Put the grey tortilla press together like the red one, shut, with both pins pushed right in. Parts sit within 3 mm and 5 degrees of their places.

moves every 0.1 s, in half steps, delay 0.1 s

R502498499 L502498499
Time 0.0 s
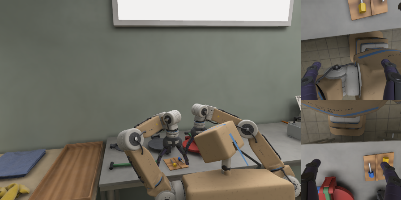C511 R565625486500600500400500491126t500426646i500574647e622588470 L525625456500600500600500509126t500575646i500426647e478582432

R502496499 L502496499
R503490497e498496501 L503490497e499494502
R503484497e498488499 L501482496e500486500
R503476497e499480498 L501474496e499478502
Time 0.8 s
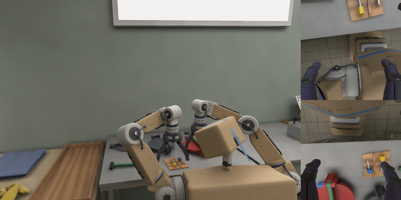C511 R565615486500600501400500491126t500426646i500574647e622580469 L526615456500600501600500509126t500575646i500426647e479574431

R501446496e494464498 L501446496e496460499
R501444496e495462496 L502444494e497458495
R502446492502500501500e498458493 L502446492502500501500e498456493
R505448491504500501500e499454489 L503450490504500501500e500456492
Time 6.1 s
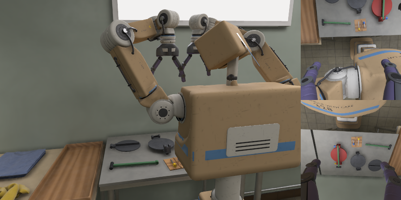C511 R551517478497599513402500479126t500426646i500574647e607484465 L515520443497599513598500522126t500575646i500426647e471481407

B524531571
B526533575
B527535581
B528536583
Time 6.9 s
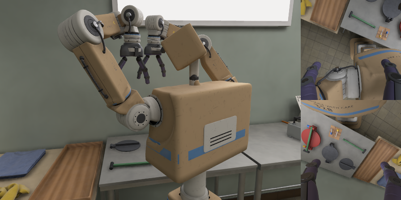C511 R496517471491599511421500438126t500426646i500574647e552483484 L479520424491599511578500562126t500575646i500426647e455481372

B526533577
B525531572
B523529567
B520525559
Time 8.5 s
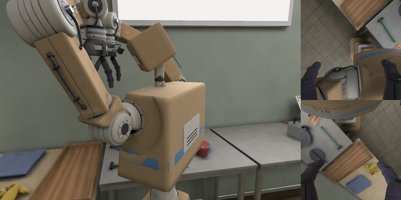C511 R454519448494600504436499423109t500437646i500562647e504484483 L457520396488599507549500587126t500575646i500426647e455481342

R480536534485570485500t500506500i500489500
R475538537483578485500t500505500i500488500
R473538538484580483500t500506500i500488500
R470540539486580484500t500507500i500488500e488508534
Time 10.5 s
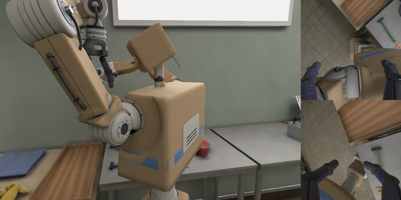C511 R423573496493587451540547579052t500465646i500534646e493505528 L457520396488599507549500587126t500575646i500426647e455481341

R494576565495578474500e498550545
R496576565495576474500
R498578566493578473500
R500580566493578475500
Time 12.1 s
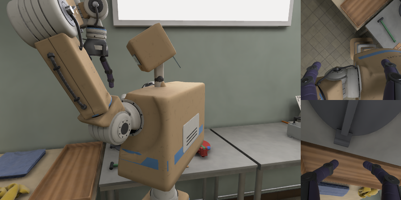C511 R426636557461591488529500404053t500465646i500534646e503548553 L457520397488599507549500587126t500575646i500426647e455481341

R509518527500528500500
R504508514500514500500
R503500503500504500500
hold
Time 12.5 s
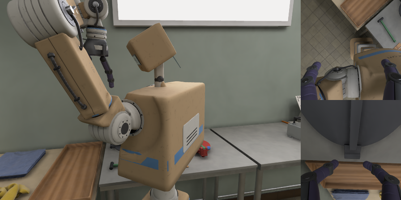C511 R427639561460591493516500401053t500465646i500534646e504551554 L457520397488599507549500587126t500575646i500426647e455481341

hold
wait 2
R501494496
hold
R501494496
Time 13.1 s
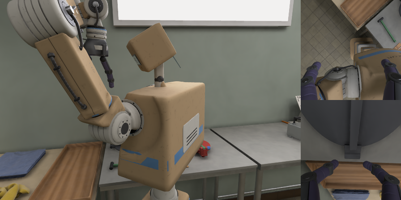C511 R427639561460592493517500401053t500465646i500534646e504550554 L457520397488599507549500587126t500575646i500426647e455481341

hold
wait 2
R501508496
R502518494
R502528494
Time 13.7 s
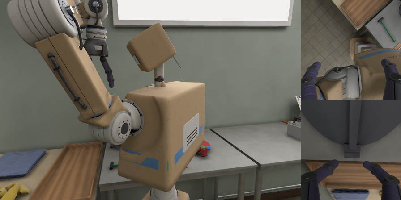C511 R426640560460592493517500401053t500465646i500534646e503552553 L457520397488599507549500587126t500575646i500426647e455481341

R499532496
R501530496
R501520498
R502508499
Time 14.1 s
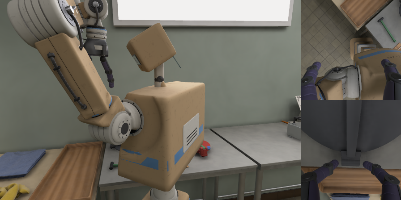C511 R426647560460592493517500401053t500465646i500534646e502556552 L457520397488599507549500587126t500575646i500426647e455481341

hold
hold
Rt500505500i500495500
hold
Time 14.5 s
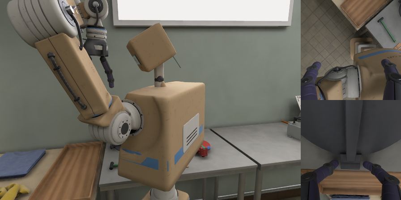C511 R426647560460592493517500401048t500468646i500532646e502556552 L457520397488599507549500587126t500575646i500426647e455481341

Rt500505500i500495500
Rt500505500i500495500
Rt500505500i500495500
Rt500505500i500495500
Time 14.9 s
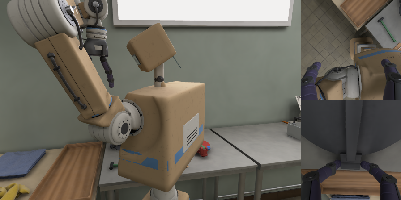C511 R426647560460592493516500401037t500473646i500526646e502556552 L457520397488599507549500587126t500575646i500426647e455481341

Rt500499500i500495500
Rt500505499i500494499
Rt500516494i500478492
Rt500528489i500465484
Rt500532485i500458477
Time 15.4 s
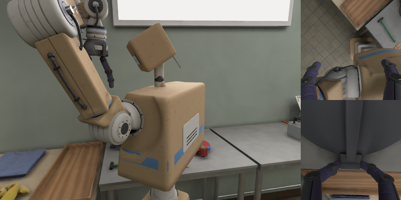C511 R426648560460592493517500401031t500475645i500523646e502556552 L457520397488599507549500587126t500575646i500426647e455481341

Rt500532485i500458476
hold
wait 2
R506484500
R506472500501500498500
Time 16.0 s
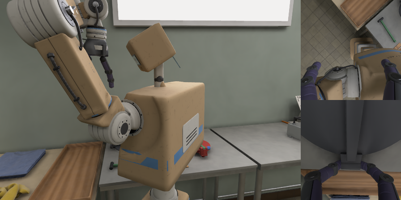C511 R426648560460592493517500401030t500476645i500522646e502556552 L457520397488599507549500587126t500575646i500426647e455481341

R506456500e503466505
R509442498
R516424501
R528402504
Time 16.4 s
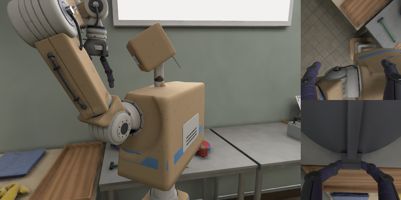C511 R427640560461592493517500401029t500477645i500522646e505548555 L457520397488599507549500587126t500575646i500426647e455481341

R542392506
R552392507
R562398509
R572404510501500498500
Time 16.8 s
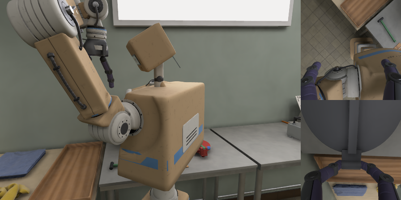C511 R437618562461592493516500401029t500477645i500523646e518536561 L458520397488599507549500587126t500575646i500426647e455481341

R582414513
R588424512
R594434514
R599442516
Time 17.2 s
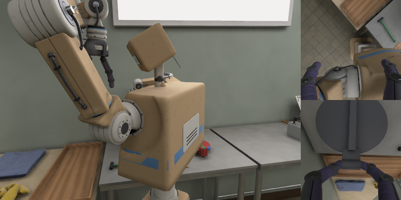C511 R455603565461592494516500401029t500477645i500523646e536531564 L458520397488599507549500587126t500575646i500426647e455481341

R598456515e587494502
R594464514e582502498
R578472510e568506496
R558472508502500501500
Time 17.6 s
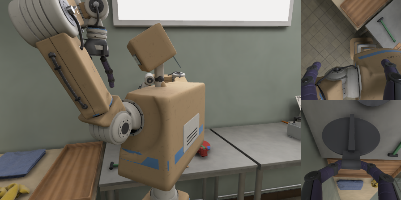C511 R472598568461592493516499401030t500477645i500523646e554532564 L458520397488599507549500587126t500575646i500426647e455481341

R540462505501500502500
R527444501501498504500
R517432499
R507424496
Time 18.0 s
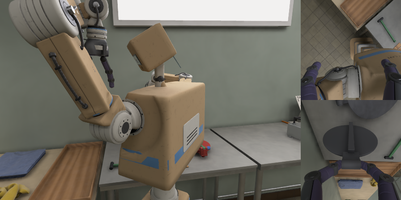C511 R480592569459591493517500401030t500477645i500523646e561532563 L457520397488599506549500587126t500575646i500426647e455481341

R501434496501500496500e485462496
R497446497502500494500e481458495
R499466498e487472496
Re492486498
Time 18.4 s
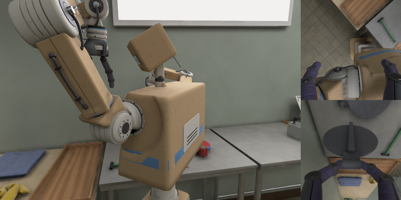C511 R480582569461592493517500401030t500477645i500523646e558527562 L457520397488599506549500587126t500575646i500426647e455481341

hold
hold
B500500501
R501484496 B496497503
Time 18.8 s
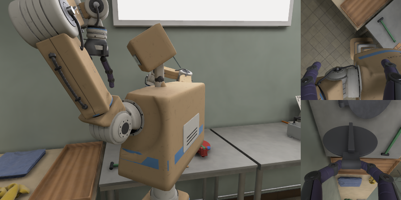C511 R480582569461592493517500401030t500477645i500523646e558526562 L458520397488599506549500587126t500575646i500426647e455481341

B487492506
B478486509
B469480512
B461475516
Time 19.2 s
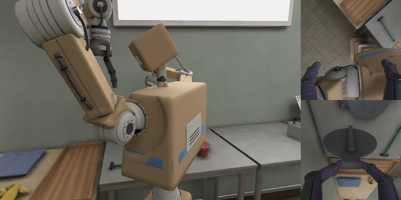C511 R484582569461592492519500402030t500477645i500523646e565527564 L465520396488599506547500588126t500575646i500426647e467481340

R509488498 B456471518
B452468520
R499488498 B450467521
B449466521
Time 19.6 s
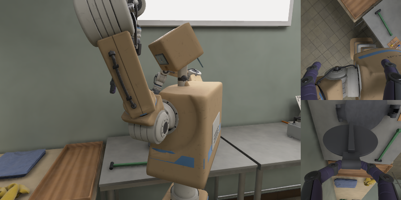C511 R501582569462592490525500403030t500477645i500523646e580526568 L493520396487599505542500591126t500575646i500426647e495481340

B452468520
B455470518
B460474516
B468479513
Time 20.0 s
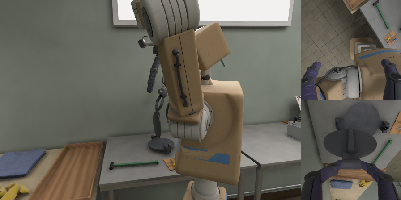C511 R515582570462592488529500404030t500477645i500523646e594526573 L515520396487599505538500593126t500575646i500426647e521481340

B477485510
B486491506
hold
hold
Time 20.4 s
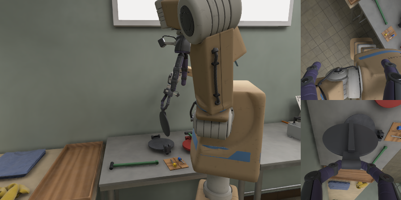C511 R522582570463592487531500405030t500477645i500523646e599526575 L526520397487599505535500594126t500575646i500426647e531482341

hold
hold
hold
hold
